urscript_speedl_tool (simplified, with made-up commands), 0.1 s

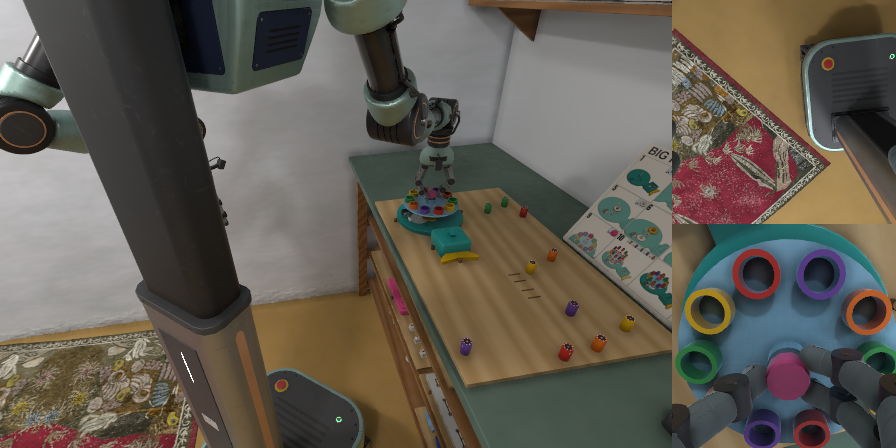R 261 509 946, 0 100 0, -99 0 12, 17, tips 0 -17 145, 12 17 146, -12 17 146. L -374 498 864, 0 100 0, 75 0 -66, 126, tips 0 75 145, 12 -74 147, -12 -74 147. Base. Camera 608, -2 54 84, 100 4 0

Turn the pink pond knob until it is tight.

right: speedl(in_tool([0.002, 0.006, 0.000, 0.00, 0.01, 2.13]), a=5)
right: rq_move(251)
right: set_thumb([0.000, 0.000, 0.000])
right: set_index([0.000, 0.000, 0.000])
right: set_middle([0.000, -0.011, -0.001])
left: speedl(in_tool([0.000, 0.000, 0.000, 0.00, 0.00, 0.00]), a=5)
left: rq_move(0)
left: set_thumb([0.000, 0.000, 0.000])
left: set_index([0.000, 0.000, 0.000])
left: set_middle([0.000, 0.000, 0.000])
set_base([0.000, 0.000, 0.00])
